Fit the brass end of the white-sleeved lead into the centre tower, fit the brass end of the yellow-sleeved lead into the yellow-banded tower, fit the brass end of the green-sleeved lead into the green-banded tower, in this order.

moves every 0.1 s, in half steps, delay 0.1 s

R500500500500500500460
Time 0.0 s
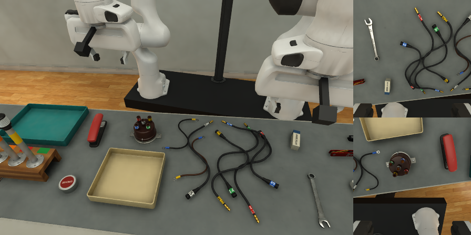C542 R447570390500600500404500529080e460511509 L561575332500600500404500529080e621512436

R518502503500492500460
R542504506498480501460
R570512510494466502500
R588526513492452500460
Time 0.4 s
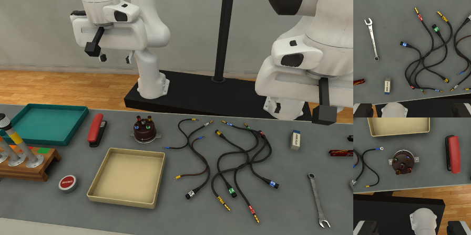C542 R456571391500600498401500514050e461511512 L561575332500600500404500529080e621512436

R592536514492442500466
R583542512491438499500
R575548513491438497500
R571550512491440497500
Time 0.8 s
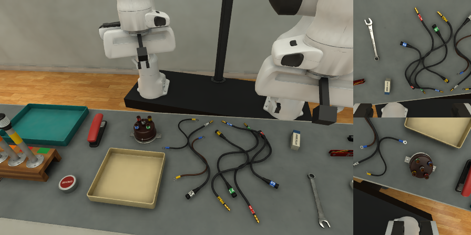C542 R475580394502600492405500469016e459512516 L561575332500600500404500529080e621512436

R566552511493440496500
R562554510492440494500
R559558509493440492500
R557558510493440492500
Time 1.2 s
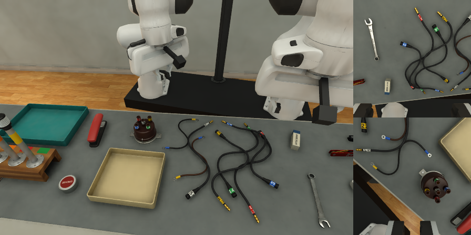C542 R489592396510599490430500429016e457511514 L561575332500600500404500529080e621512436

R555562508493440492500
R553562511495440491500
R551564510497440490500
R549564510497440490500
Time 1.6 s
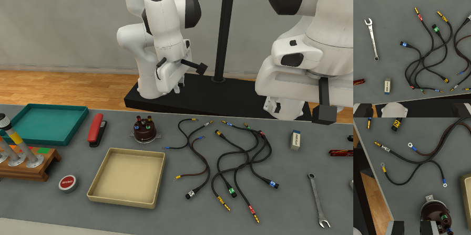C542 R501606398520598494470500405016e456510506 L561575332500600500404500529080e621512436

R549566510497440490500
R547568511499442490500
R545570509501442491500
R545572509501440491500
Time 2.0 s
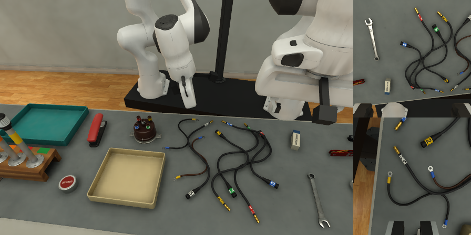C542 R511620401527596504516500401016e460511493 L561575332500600500404500529080e621512436

R543576512503440491500
R542580514503442491500
R535574512504456493500
R526562511503476495500
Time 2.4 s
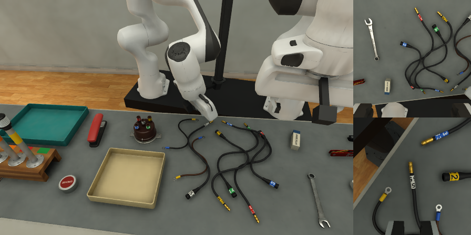C542 R520637403528594519555500417016e469515478 L561575332500600500404500529080e621512436

R514538506499492498500
R506516505
hold
hold
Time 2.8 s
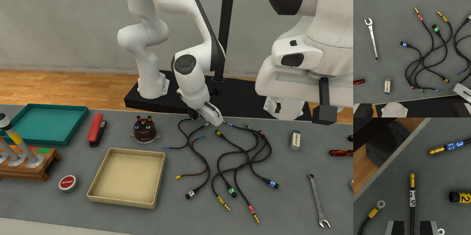C542 R522642405528594520559500419016e471516474 L561575332500600500404500529080e621512436

R501502498500500500500
R505512503
R510526505502498499500
R513534509
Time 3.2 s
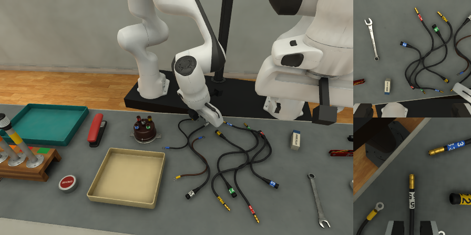C542 R524645405528594521559500419016e473517472 L561575332500600500404500529080e621512436

R511538507
R509532508
R508524506
R506518505
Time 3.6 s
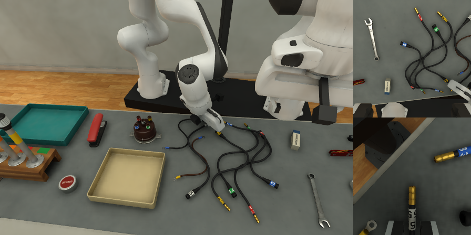C542 R526652406528594521559500420016e476520468 L561575332500600500404500529080e621512436

R503514503500500500484
R502508501
R502504499
hold
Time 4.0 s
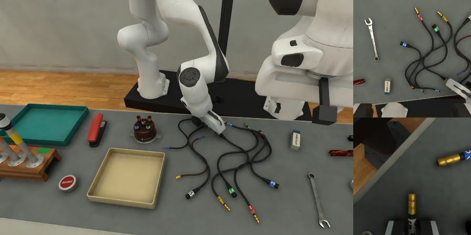C542 R526654407528594521559501420016e477520467 L561575332500600500404500529080e621512436

hold
hold
hold
hold
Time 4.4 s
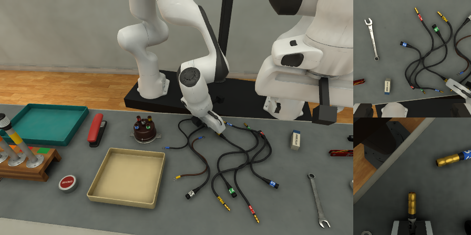C542 R526654407528594521559500419006e477520467 L561575332500600500404500529080e621512436

hold
R493476496500502500500
R484446488498504501500
R470414476494508508500
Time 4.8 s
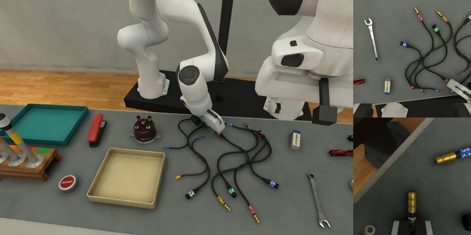C542 R525648406528594520558500419006e474518471 L561575332500600500404500529080e621512436

R457402467489512518500 L500500500
R443402459482518531500
R432412454477522541500
R426430456475524549500
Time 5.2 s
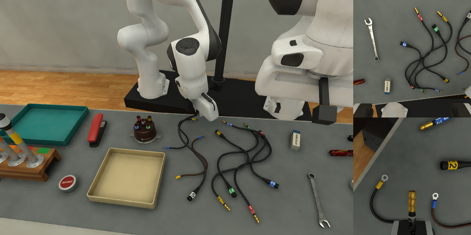C542 R513628397509599505547500412006e465512484 L561575332500600500404500529080e621512436

R424450463475524554500
R425468473476524558500
R423478482479524561500
R423486488483524562500
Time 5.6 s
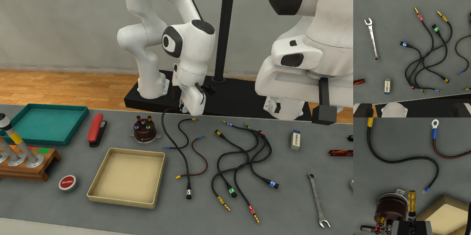C542 R496619391468594491529500404006e463512487 L561575332500600500404500529080e621512436

R425494496485524561500
R423500502488522562500
R426504510490522564500
R425508515492522563500
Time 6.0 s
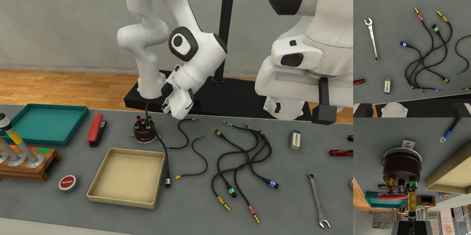C542 R479619392429570492511500401006e467513481 L561575332500600500404500529080e621512436

R427512516496520562500
R435512512500514554500
R445510506500508542500
R461508503499504525500
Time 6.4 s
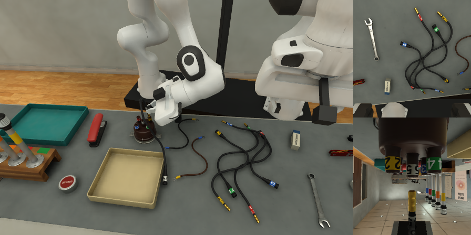C542 R465621394408538500500500400006e472518470 L561575332500600500404500529080e621512436

R477506499
R489502497 L500500500
R496502499
hold
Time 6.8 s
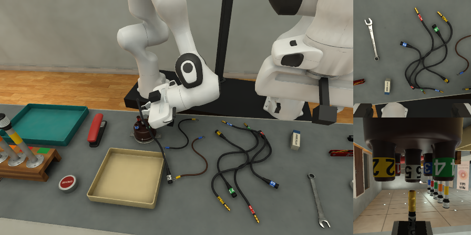C542 R462622394406534501499500400006e473519468 L561575332500600500404500529080e621512436

hold
hold
hold
hold
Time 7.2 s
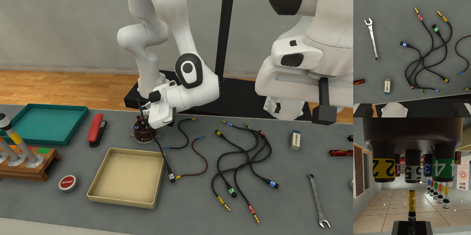C542 R462622394406534501499500400006e473519468 L561575332500600500404500529080e621512436

hold
hold
hold
hold
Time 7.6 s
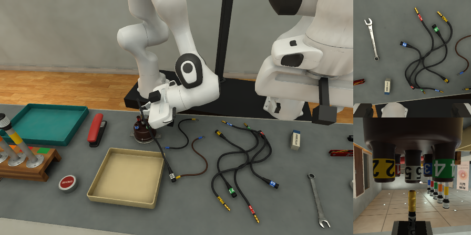C542 R462622394406534501499500400006e473519468 L561575332500600500404500529080e621512436

R502506499501500502500
R502512499499500504500
R502514499
R500512500
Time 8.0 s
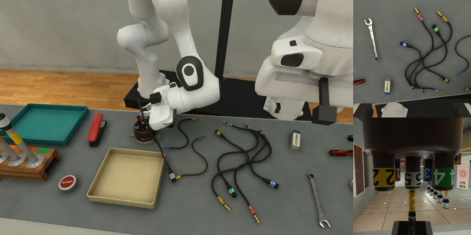C542 R462624394405532501499500400006e474520466 L561575332500600500404500529080e621512436

R500516500
R500520500
R500522500
R500524500
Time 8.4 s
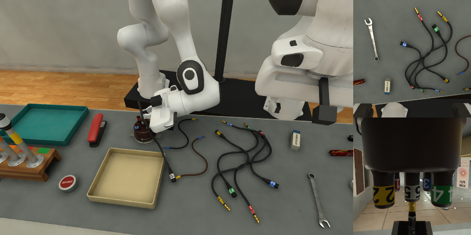C542 R462627394405532501499500400006e475521464 L561575332500600500404500529080e621512436

R500524500
R500526500
R498520501
hold
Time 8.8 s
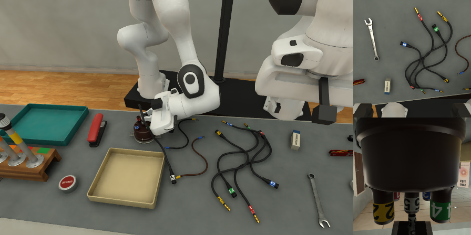C542 R462629394405531501499499400006e476522462 L561575332500600500404500529080e621512436

hold
R498506501
R498498501
hold
hold
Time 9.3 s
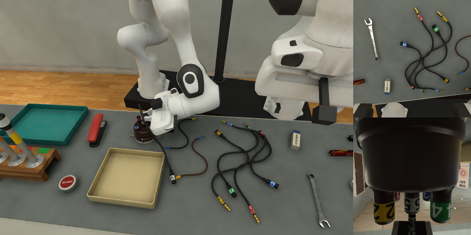C542 R462629394405532501499500400006e475522463 L561575332500600500404500529080e621512436

R498496501500500500510
hold
hold
R500498500
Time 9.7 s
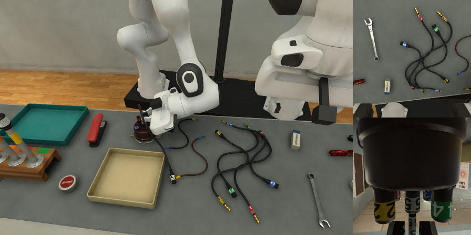C542 R462629394405533501499500400016e475522463 L561575332500600500404500529080e621512436

hold
hold
R514496498
R527490492499502498500
R546480471500510485500
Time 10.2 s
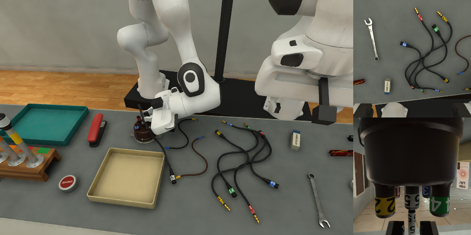C542 R465628393406533501499500400016e476522463 L561575332500600500404500529080e621512436

R555474448499518471500
R557476426496526459500
R551484413491530450500
R549488406487532445500
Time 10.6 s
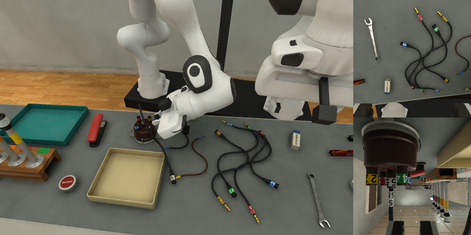C542 R477623378420558515481499402016e475524459 L561575332500600500404500529080e621512436

R550492403486534446500e495524462
R554496402482534447500
R556500403478532448500
R559502407474532449500
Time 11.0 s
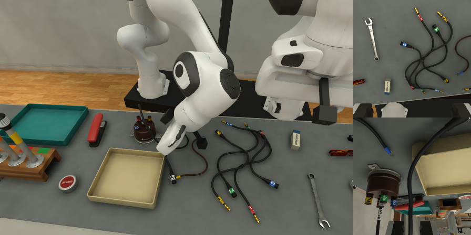C542 R489622358454586522456500410016e474530450 L561575332500600500404500529080e621512436

R565506411470532451500
R570512416466534452500
R572516421465534454500
R579524430464532457500
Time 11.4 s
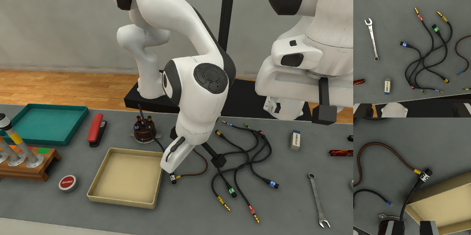C542 R504624339491599507435500424016e472535444 L561575332500600500404500529080e621512436

R582534439460532458500
R582554452457532463500
R576570462459528469500
R556570477473518479500
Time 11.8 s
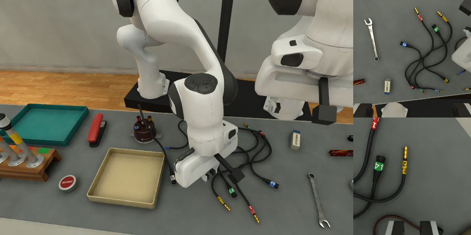C542 R522634328516596478419500442016e474540440 L561575332500600500404500529080e621512436

R527558486486508490500
R508534493
hold
R502500499
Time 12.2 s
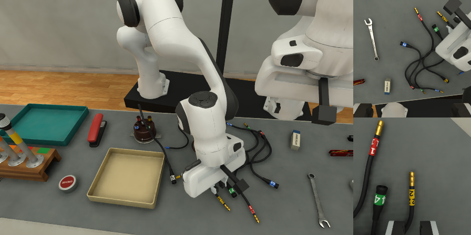C542 R525642326519594472417500445016e476544437 L561575332500600500404500529080e621512436

hold
R499506498
R504516493
R509532487
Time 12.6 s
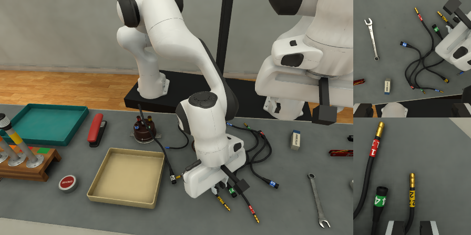C542 R526643325519594471417500445016e476546436 L561575332500600500404500529080e621512436

R508544485
R507542488498500499500
R505532490
R505522494
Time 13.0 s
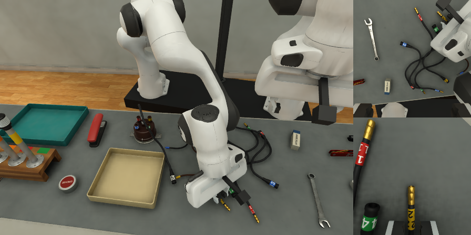C542 R527652322519594471417500444016e478553432 L561575332500600500404500529080e621512436

R503512497
hold
R499502498
R500500500500500500484
hold
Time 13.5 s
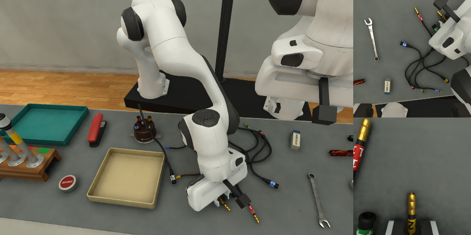C542 R528654322519594471417500444016e478554432 L561575332500600500404500529080e621512436

R500500500
hold
hold
hold
hold
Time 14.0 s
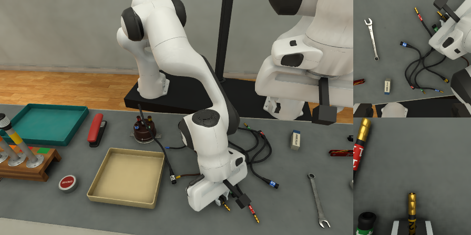C542 R528654322519594471417500444006e478554432 L561575332500600500404500529080e621512436

hold
hold
R492476509502500501500
R483448520506498505500
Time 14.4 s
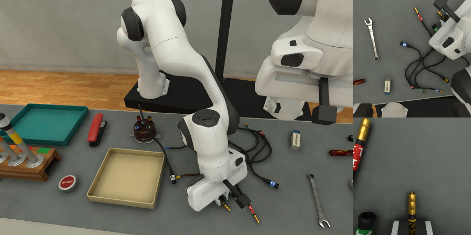C542 R527654322519594471417500444006e478553432 L561575332500600500404500529080e621512436

R468418533514496510500
R454412548526496517500
R440412556534496521500
R432420565537494526500
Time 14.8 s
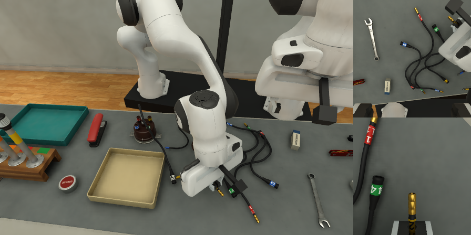C542 R519637330511598483418500442006e474539441 L561575332500600500404500529080e621512436

R427430568540492530500
R422438574543492533500
R417448578547494538500
R416456582550492539500
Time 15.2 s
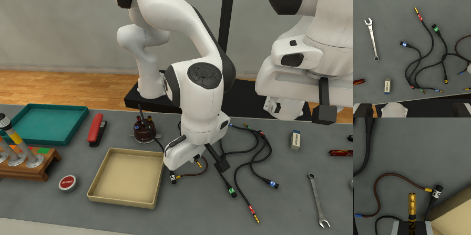C542 R503623346490599512422500438006e472532447 L561575332500600500404500529080e621512436

R419466585550492541500
R420476587551492543500
R425486590551492545500
R429496591549492546500
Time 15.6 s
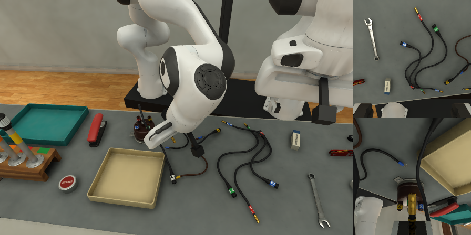C542 R485616365461581543426500433006e473532448 L561575332500600500404500529080e621512436

R436508593548492546500e525512494
R445516594544492543500
R457520584536492535500
R468522573527494527500
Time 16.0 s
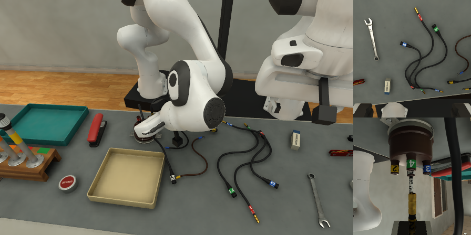C542 R472618385437547562430500429006e477533448 L561575332500600500404500529080e621512436

R479520561515496516500
R486518550506498506500
R492512534
R496508522
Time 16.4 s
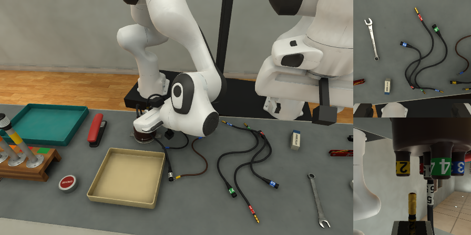C542 R468622397431534564432500427006e477531450 L561575332500600500404500529080e621512436

hold
hold
R500500500
hold
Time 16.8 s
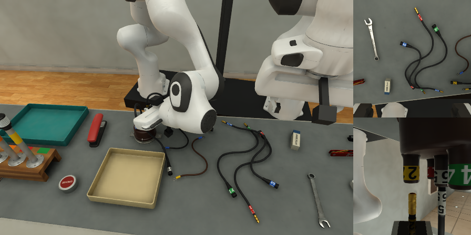C542 R467623399432534564431500427006e476530451 L561575332500600500404500529080e621512436

hold
R500506500502500501500
R501514502
R501516502
